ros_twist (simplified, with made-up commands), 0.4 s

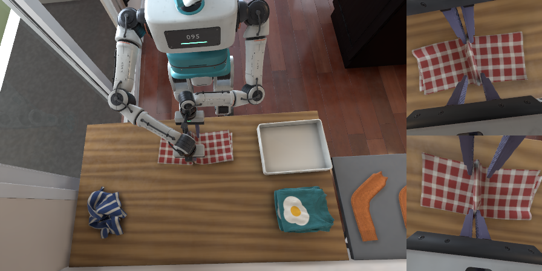R 523 -51 852, 0 0 -100, 3 100 0, 8. L 403 -50 847, 26 -1 -96, -4 -100 0, 40. Base. Camera 744 64 1899, -30 -6 -95, 3 100 -7

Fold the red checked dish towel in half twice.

right_twist: {linear: {x: 0.000, y: 0.000, z: 0.000}, angular: {x: 0.00, y: 0.00, z: 0.00}}
right_gripper: {position: 0.006}
left_twist: {linear: {x: -0.020, y: 0.013, z: 0.107}, angular: {x: 0.00, y: 0.00, z: 0.00}}
left_gripper: {position: 0.040}
cmd_vel: {linear: {x: 0.000, y: 0.000}, angular: {z: 0.000}}
